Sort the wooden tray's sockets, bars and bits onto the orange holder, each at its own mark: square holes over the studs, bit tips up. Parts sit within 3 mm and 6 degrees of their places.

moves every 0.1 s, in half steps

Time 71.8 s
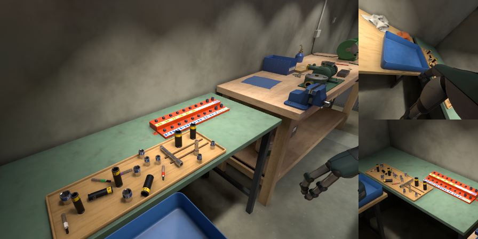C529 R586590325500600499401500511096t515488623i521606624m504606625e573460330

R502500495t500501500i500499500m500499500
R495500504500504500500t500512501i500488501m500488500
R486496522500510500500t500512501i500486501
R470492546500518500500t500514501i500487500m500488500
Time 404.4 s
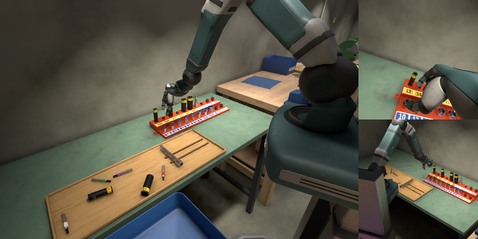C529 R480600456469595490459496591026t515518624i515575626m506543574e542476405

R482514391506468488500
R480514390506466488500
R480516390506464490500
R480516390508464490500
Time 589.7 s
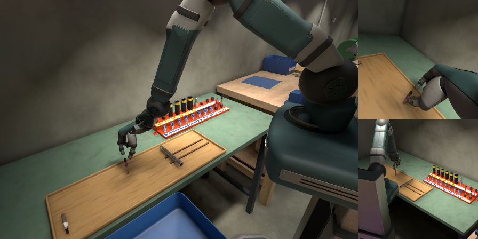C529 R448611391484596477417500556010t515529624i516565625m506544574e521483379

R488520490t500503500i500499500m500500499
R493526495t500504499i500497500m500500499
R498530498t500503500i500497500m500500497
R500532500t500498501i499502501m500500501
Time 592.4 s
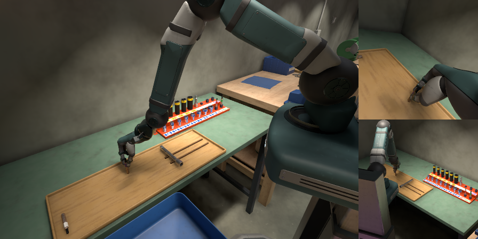C529 R446620390485596477417500555000t515536625i516556626m507544566e516491380

R498504498514478491500
R497504497518474490500
R499504496518472490500
R499506496519472492500
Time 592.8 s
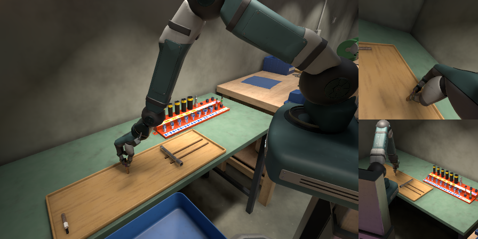C529 R446620390494599487408500540000t516535625i516556626m507544566e516490379

R499506496519472492500
R499506494519470494500
R499506494519470494500
R501506496520472496500
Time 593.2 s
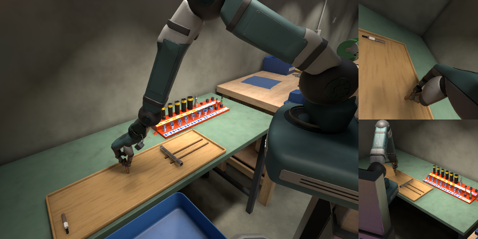C529 R446620389500600501402500520000t516535625i516556626m507544566e516490378

R501506496518474496500
R501504496512482497500
R502504498
hold
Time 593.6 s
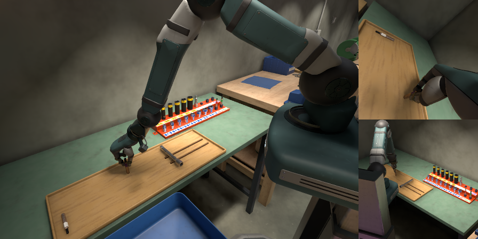C529 R446621389501600509400500508000t516535625i516556626m507544566e516490377

hold
R502486502
R503468505t500509497m500501499
R513456522500506500500
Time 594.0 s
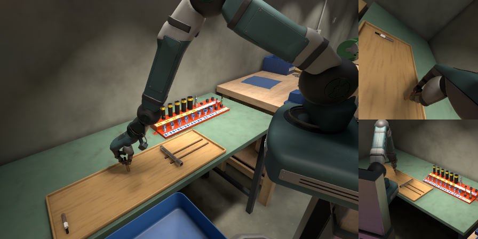C529 R446618390501600510400500508000t515535625i516556626m507544566e517488377

R527458539498510500500
R536466553498514500500m500500499
R540476559498516500500
R541484565498518500500
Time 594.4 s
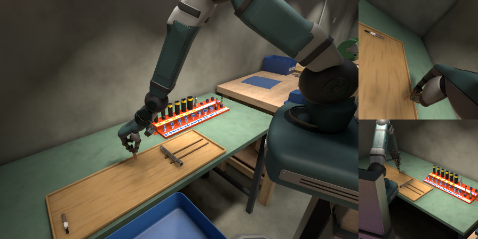C529 R453610399501600508402500517000t515535625i516556626m507545565e523481381

R543488566498518500500
R544490568498518500500
R546490568498518500500
R549492573498520500500
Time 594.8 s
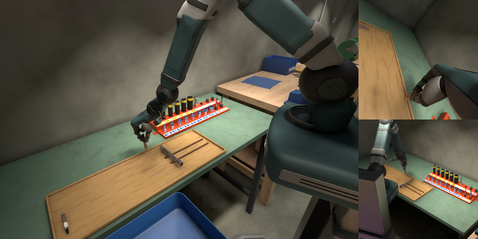C529 R462608412502600507405499531000t515536625i516556626m507545564e529478387

R552494578498522500500
R556494586498524500500
R559492591498526500500
R562490593498526500500
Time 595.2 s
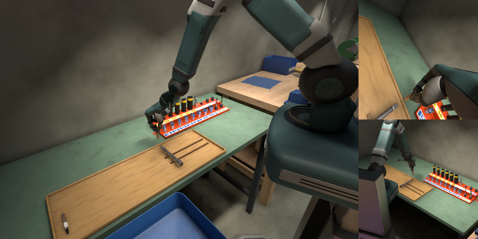C529 R473607429502600505412500547000t515536625i516556626m507545564e535476395

R564492592498526500500
R564492592498526500500
R562492593498526500500
R564492592498526502500
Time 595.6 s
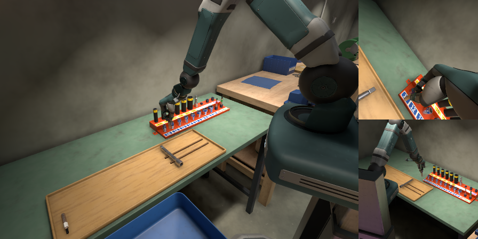C529 R486605448502600502423500563000t515536625i516556626m507545564e541475403

R564492594500526502500
R564492594498526502500
R564492592498526500500
R564492592500524500500
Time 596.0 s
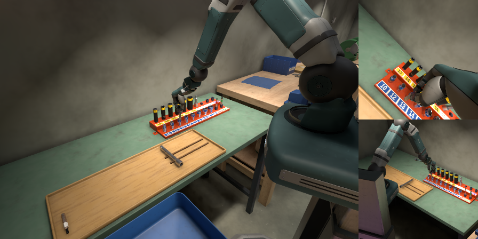C529 R498603467501600501436500577000t515536625i516556626m507545564e548476410

R566492592500524502500
R565492590500524502500
R565492590498524502500
R563492590498522502500
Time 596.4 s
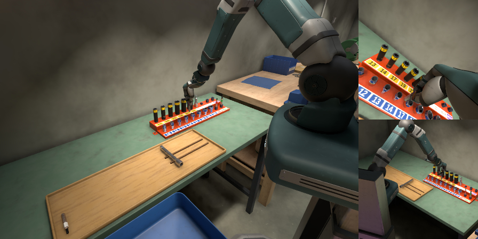C529 R511602485499600500451500587000t515536625i516556626m507545564e555478417

R563492590500522502500
R565492590500520502500
R565490590500520502500
R563492588500520502500
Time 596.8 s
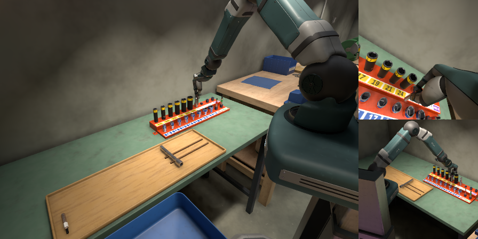C529 R522600502498600499463500593000t515536625i516556626m507545564e561482424

R560492585500518502500
R553494574500516502500
R550494567500514502500
R546496561500512502500
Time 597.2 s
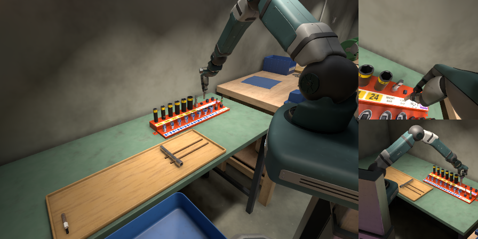C529 R535599520496600499476500597000t515536625i516556626m507545564e566488430

R544498560500512500500
R542498560500510502500
R542502560500510502500t502509497
R542508558500510502500
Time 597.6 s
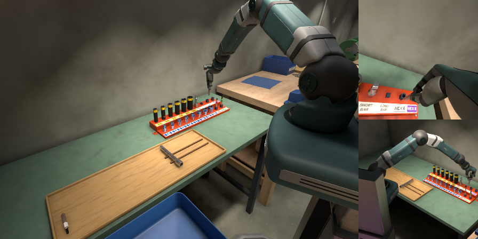C529 R543599533495600499484500599000t515536625i516556626m507545564e570495436

R541514556500510502500
R533524546500508502500
R525532531502506502500
R514530515
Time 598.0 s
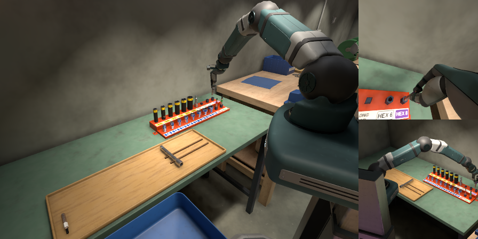C529 R550604543494600499491500600000t515536625i516556626m507545564e573505441

R505522505
R502512502500500500500
hold
hold
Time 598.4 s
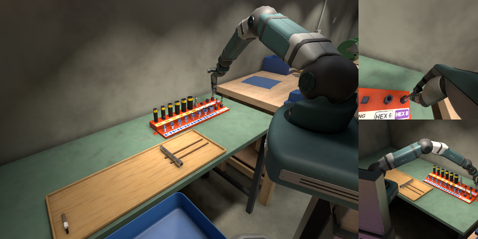C529 R551607544494600499491500600000t515536625i516556626m507545564e573507442

hold
hold
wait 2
R498498498506496499500t502510498i501490497
R497498497509492496500m500500499
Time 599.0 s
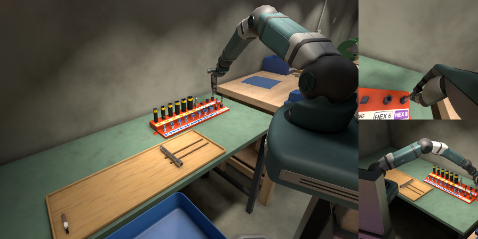C529 R551606544495600502489497599000t515536625i516556626m507544564e573507442

R497500497511490495500t502510497
R496500499511492495500i502490496
R498504498
R498506500502498500500
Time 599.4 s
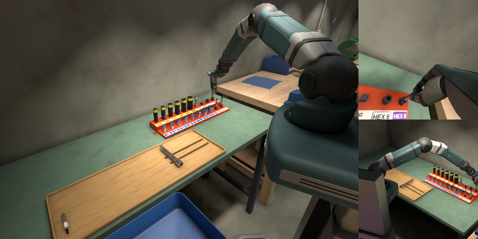C529 R550607543497600507484492598000t516536625i516556626m507545564e573505441

R500508500
R500508500
R500508500491500498500
R500508502485500497500
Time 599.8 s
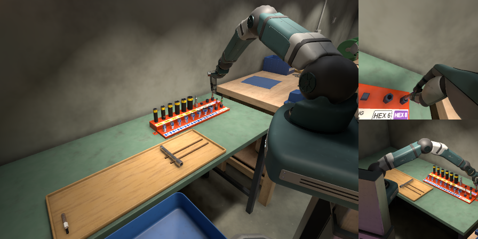C529 R550608544498600504484496599000t516536625i516556626m507545564e572507442

R498508502487500499500
R500506500494500499500
R500506498
hold
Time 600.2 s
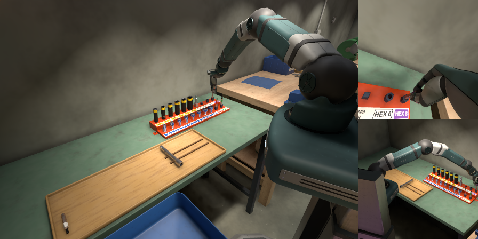C529 R550608544499600500484500599000t516535625i516555626m507545564e572509442

hold
R500500498
R500494498
R500492500i501491497
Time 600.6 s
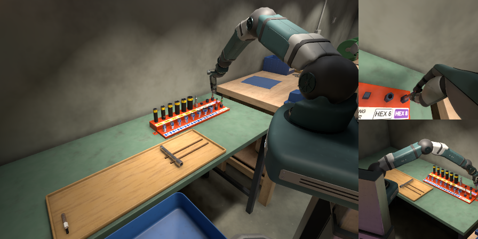C529 R550608544499600500484500599000t516535625i516555626m507545564e572508442

R500490500
hold
R500496500
hold
hold
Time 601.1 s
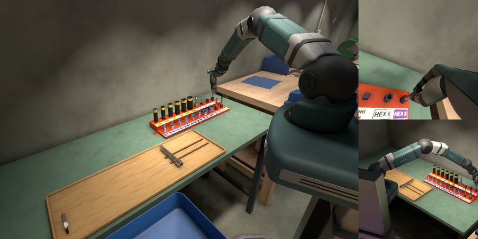C529 R550607544499600500484500599000t516536625i516556626m507545564e572508442

Rt501509498m500500501
hold
hold
R500500502t501510497
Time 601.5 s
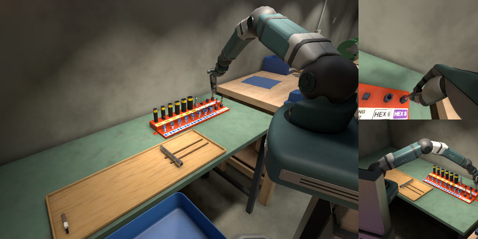C529 R550607544499600500484500599000t516535625i516556626m507545564e572508442

R501502504m500500499
R503504503t501511497
R502506502
R500508500
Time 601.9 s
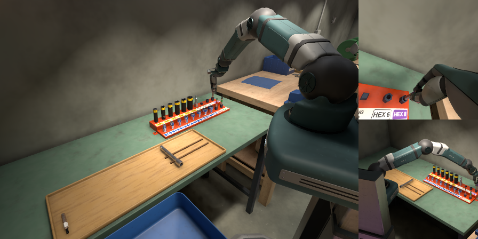C529 R551608544499600500484500599000t515536625i516556626m507545564e573509442

R500508498
R500508498
R499506496
R500504498
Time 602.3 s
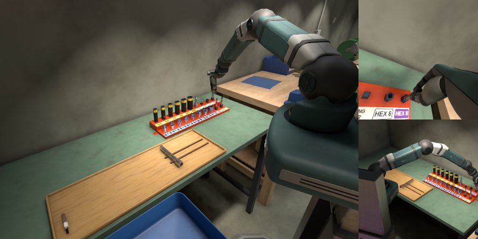C529 R550609544499600500484500599000t515536625i516556626m507545564e572509443

hold
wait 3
R500506498t501511496i502489496m500501499
R500512498
R500516500
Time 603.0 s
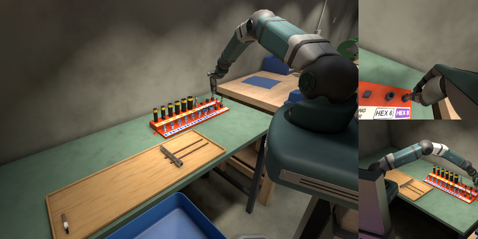C529 R550610544499600500484500599000t515536625i516556626m507545563e572510443

R500514500
R500512500
R500510500
R500506500
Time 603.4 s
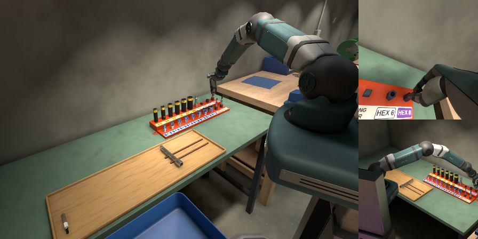C529 R550613544499600500484500599000t515536625i516555626m507546563e572512443

hold
hold
Rt501506499i501495499
Rt500501500i500500501
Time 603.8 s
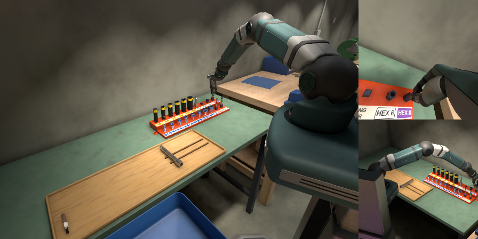C529 R550613544499600500484500599000t515535625i516556626m507546563e572512443

Rt500498500i500502500
Rt500496500i499503499
Rt500491500i499511499m500499503
Rt500493499i498514498m500499506
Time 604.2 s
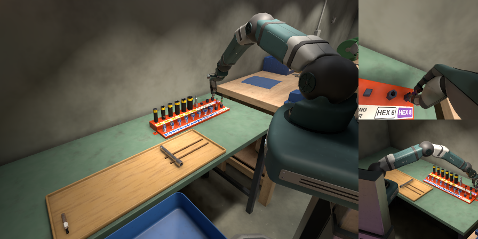C529 R550614544499600500484500599010t515529625i515563626m507545564e572512443

Rt500497500i499506499
R500500500m500498505
Rt500501500i500497500m500499504
Rm499500505
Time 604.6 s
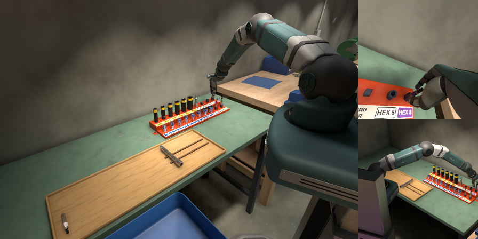C529 R550614544499600500484500599011t515528625i515566625m507543571e572512443

R500496500
R500490500i500499500
R500486500m500500501
R500488498
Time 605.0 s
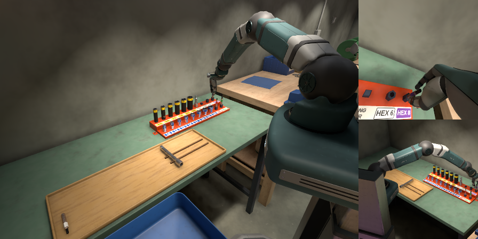C529 R550612544499600500484500599011t515528624i515565625m506543574e572511443

hold
R500498500
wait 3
Rt500496501i500506501
Rt499484502i499519502
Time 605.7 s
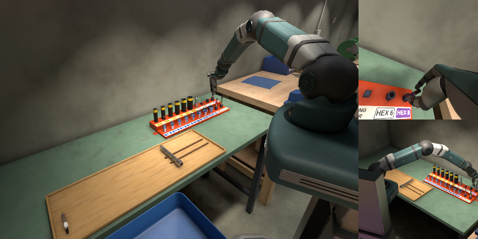C529 R550611544499600500484500599012t515528625i515567626m506543574e572511443

Rt500470501i499530500
Rt500466498i500529498
Rt501475496i501521496
Ri501511497
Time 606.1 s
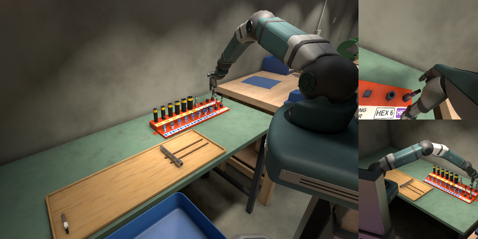C529 R550611544499600500484500599064t515493624i515601625m506543574e572511443

hold
hold
Rt500499500
hold
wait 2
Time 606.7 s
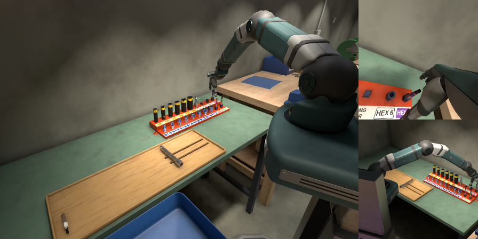C529 R550611544499600500484500599072t515488623i515605623m506543574e572511443

R500480500t500508502i500493502
R497460497t500510502i500489502
R487444478500498500500t500509501
R474440459498494500500t500505500
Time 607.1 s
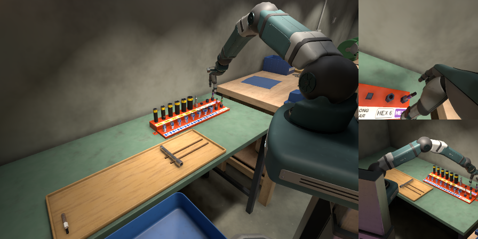C529 R549603541498600500483500599056t516498625i515595625m506543574e572505441

R462452439498492498500t500501500i500498500
R455470426498490498500t500506501i500493501m500500498
R450486421498490498500t500501500i500501500m500500501
R448494422498488498500i500502500m500500501
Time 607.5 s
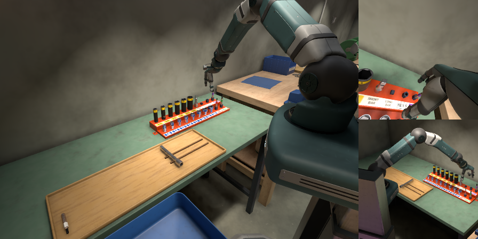C529 R539597525499600499476501597052t516501625i515592626m506543574e569491433

R447502418496488499500
R444504416496488499500
R444506414498486498500
R441508411498484498500
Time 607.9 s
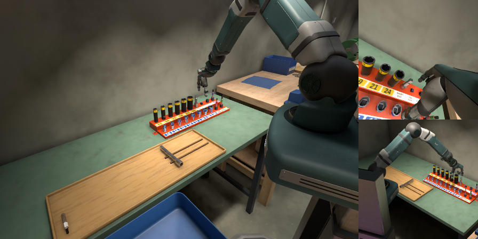C529 R528598508500600498466502594054t516499625i515594626m506543574e564483426

R439508409496484499500
R439508409496484499500
R439508409498482498500
R438508407498482498500
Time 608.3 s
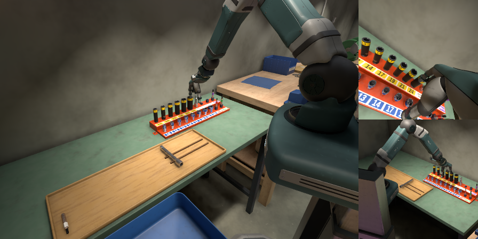C529 R516600489501600496454504589054t516499625i515594626m506543574e558478419

R438508407498482498500
R440508407498480498500
R439508409498480498500
R438508407498480498500
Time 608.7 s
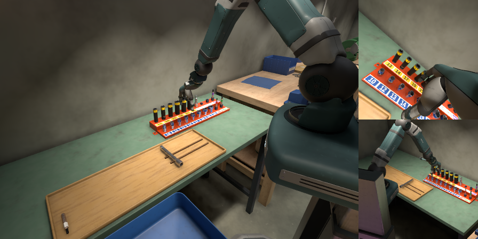C529 R504601470503600495442506581054t516499625i515594626m506543574e552475412

R438508407498478498500
R438508407498478498500
R438508405498478498500
R438508405498476498500
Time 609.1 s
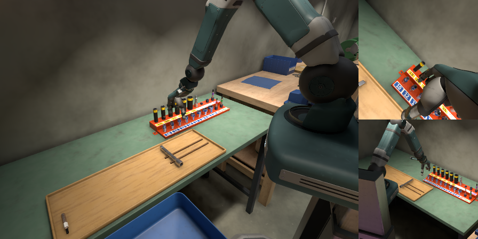C529 R492603450505600494429508570054t516499625i515594626m506543574e546473404

R440508405498476498500
R438508405498476498500
R438508405498476498500
R440508405498476498500
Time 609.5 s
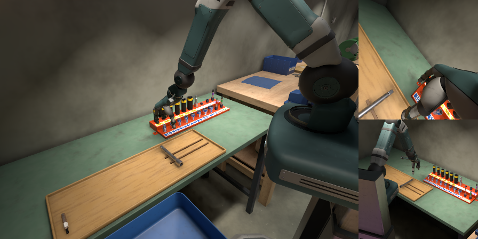C529 R480605431508600495418509557054t516499625i515594626m506543574e539473397

R440508405498476498500
R440508405498476498500
R438508405498476498500
R439508403498476498500
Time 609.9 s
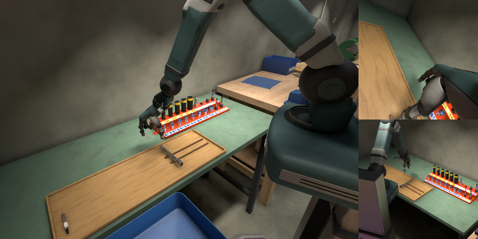C529 R468606412510599495410511541054t516499625i515594626m506543574e532475389

R441508402500476498500
R442506404500476500500
R440506405500478500500
R442508404498480498500
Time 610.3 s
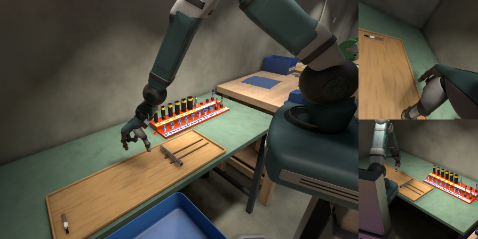C529 R456608393512599497404513525054t516499625i515594626m506543574e526478380

R439508403498480498500
R442508404500478498500
R442508404500480498500
R444508406500482500500
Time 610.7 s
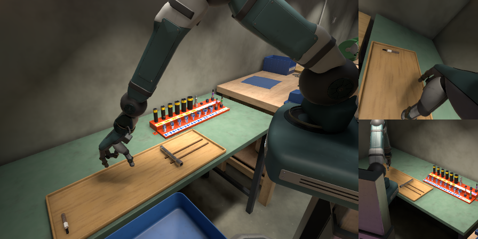C529 R443610374515599498402515511054t516499625i515594626m506543574e519483371

R448508413500482500500
R454506420500484500500
R457506428500488498500
R458508430500488498500
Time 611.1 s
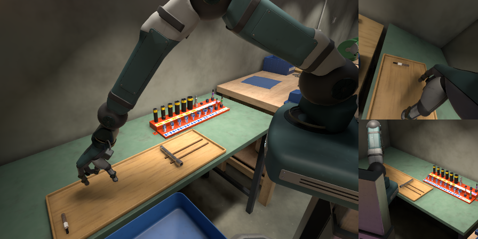C529 R433611358516599500401516500054t516499625i515594626m506543574e515490363

R458510431500488500500
R460514433500488500500
R461518435500490500500
R463522436500490500500
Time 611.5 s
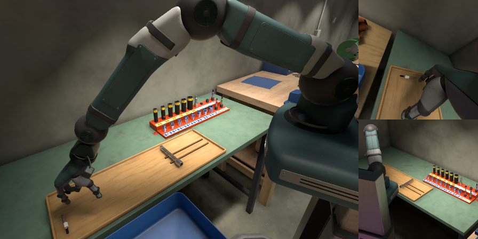C529 R425615344517599502402517491054t516499625i515594626m506543574e510498356

R470530449500492500500
R480536464500494500500
R489532480
R496524493
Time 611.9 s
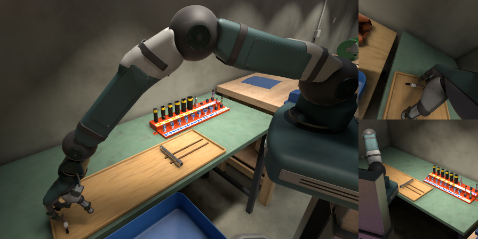C529 R421621338517598502402518487054t516499625i515594626m506543574e507507352

hold
R500502500
hold
R500500500
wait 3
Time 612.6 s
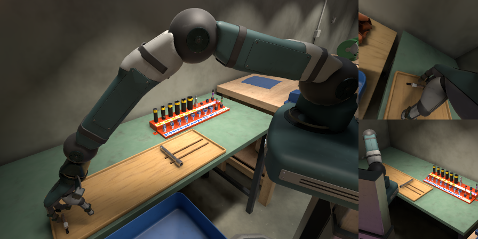C529 R421622337517599502402517488054t516499625i515594626m506543574e506508352

R502512491500498500500
R505524485
R505528487500498500500
R505524495
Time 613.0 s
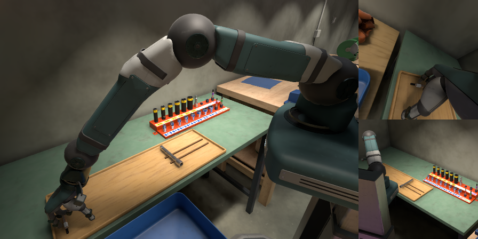C529 R422626335517598502402517486054t516499625i515594626m506543574e506511351

R509514504
R519506512500502500500
R527500521500504500500
R531500530500504500500
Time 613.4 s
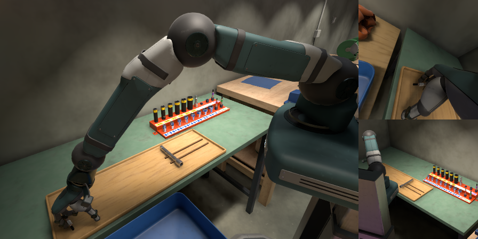C529 R425628337517599502402517487055t516499625i515594626m506543574e506509352

R528500541500506500500
R519500547500508500500
R507500550500508500500
R495500550500508500500
